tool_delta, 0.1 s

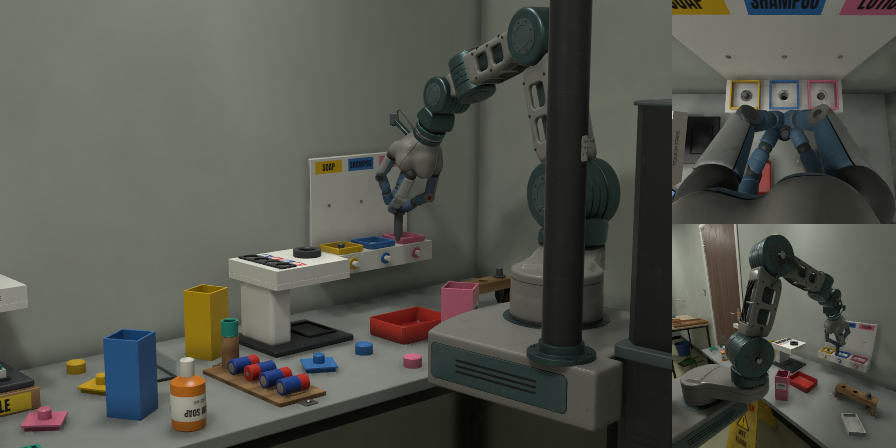R 118 298 2078, -35 83 44, 92 40 -1, 16, tips 0 -10 157, 12 0 157, 0 24 157, -21 0 157. Base. Camera 528, 0 16 99, 100 1 0

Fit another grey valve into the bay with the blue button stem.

R504496504500500500485t500501499i497500498m500496498r505500498 B500500500
